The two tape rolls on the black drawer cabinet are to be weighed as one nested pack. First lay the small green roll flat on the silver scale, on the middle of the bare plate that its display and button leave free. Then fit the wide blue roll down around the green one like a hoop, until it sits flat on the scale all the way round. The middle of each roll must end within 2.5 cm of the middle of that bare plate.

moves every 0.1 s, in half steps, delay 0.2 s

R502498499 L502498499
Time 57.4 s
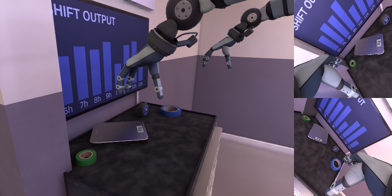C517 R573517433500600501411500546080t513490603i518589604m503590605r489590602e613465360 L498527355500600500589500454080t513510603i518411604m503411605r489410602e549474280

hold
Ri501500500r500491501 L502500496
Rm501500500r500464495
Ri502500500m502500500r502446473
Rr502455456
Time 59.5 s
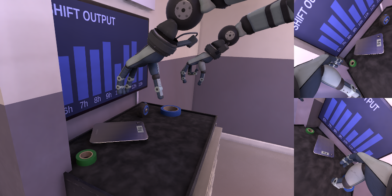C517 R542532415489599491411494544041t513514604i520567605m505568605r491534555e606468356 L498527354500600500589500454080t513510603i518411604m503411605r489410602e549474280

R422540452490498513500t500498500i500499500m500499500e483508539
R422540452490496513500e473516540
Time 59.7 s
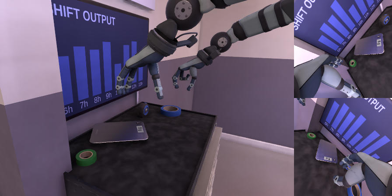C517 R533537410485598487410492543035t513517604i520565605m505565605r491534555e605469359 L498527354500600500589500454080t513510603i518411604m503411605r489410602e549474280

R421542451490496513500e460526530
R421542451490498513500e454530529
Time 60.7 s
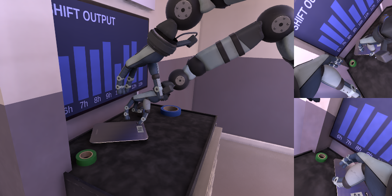C517 R488560384467589469411481540036t513515604i520563605m505564605r491534555e584486373 L498527354500600500589500454080t513510603i518411604m503411605r489410602e549474280

R421540451e450590502
R427538454e451598494
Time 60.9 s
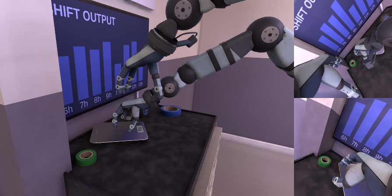C517 R479564378466588468411480541036t513515604i520563605m505564605r491534555e579493374 L498527354500600500589500454080t513510603i518411604m503411605r489410602e549474280

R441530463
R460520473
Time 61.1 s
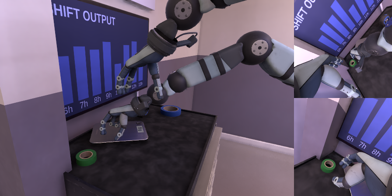C517 R469569373466588468411480541036t513515604i520563605m505564605r491534555e573502374 L498527354500600500589500454080t513510603i518411604m503411605r489410602e549474280

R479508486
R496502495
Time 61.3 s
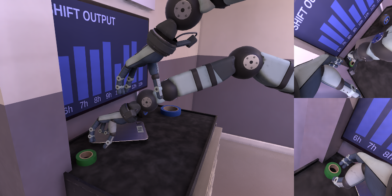C517 R462572369466588468411480541036t513515604i520563605m505564605r491534555e569512373 L498527354500600500589500454080t513510603i518411604m503411605r489410602e549474280

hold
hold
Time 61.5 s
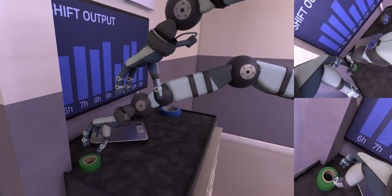C517 R459574367465588468411480541036t513515604i520563605m505564605r491534555e567516371 L498527354500600500589500454080t513510603i518411604m503411605r489410602e549474280

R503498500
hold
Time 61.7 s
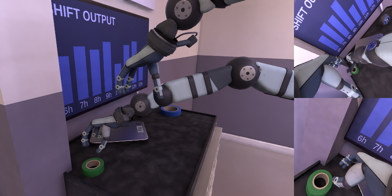C517 R459574367465588468411480541036t513515604i520563605m505564605r491534555e567517371 L498527354500600500589500454080t513510603i518411604m503411605r489410602e549474280

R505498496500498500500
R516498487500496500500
